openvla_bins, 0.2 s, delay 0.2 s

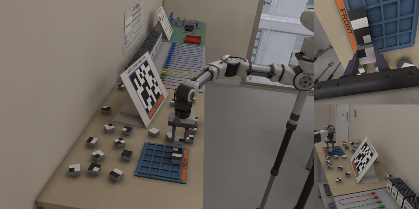R 97 151 1316, -7 88 46, -99 -13 9, 40. Base. Camera 818, 7 -88 -47

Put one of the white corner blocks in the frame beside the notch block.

127 138 132 128 128 128 69 128 128 128
